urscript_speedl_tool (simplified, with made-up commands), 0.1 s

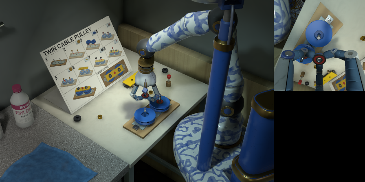R 35 1031 1227, 0 100 1, -85 -1 53, 24, tips 0 -20 131, 17 10 130, -17 10 130. Base. Camera 1130, 0 63 78, 100 0 0

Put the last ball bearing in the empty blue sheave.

speedl(in_tool([0.100, -0.069, 0.036, 0.00, 0.00, 0.00]), a=5)
rq_move(238)
set_thumb([0.000, 0.000, 0.000])
set_index([0.000, 0.000, 0.000])
set_middle([0.000, 0.000, 0.000])
set_base([0.000, 0.000, 0.00])
